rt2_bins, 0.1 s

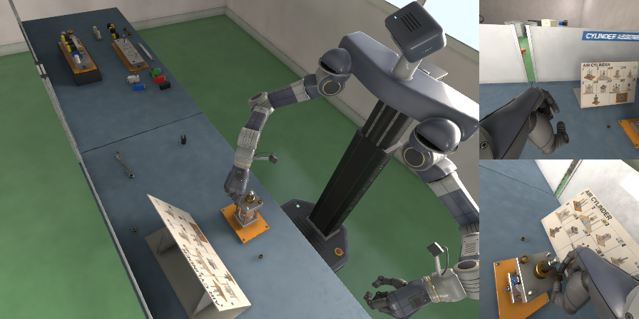R 547 -96 146, -1 1 -100, 77 64 0, 8, tips 17 31 107, 18 62 108, 7 45 62, -10 42 56, -22 42 51. L 485 398 311, 10 -61 -79, -98 -18 1, 9, tips 18 -30 106, 18 -64 107, 6 -43 74, -10 -40 66, -22 -39 59. Base. Camera 999 371 1122, -44 -48 -76, -82 57 11

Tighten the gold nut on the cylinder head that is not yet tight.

0 127 129 128 128 128 129 225 128 128 128 128 128 128 128 128 129 128 128 130 128 128 129 128 128 128 128 128 128 231 128 128 128 128 128 128 128 128 128 128 128 128 128 128 128 128 128 128
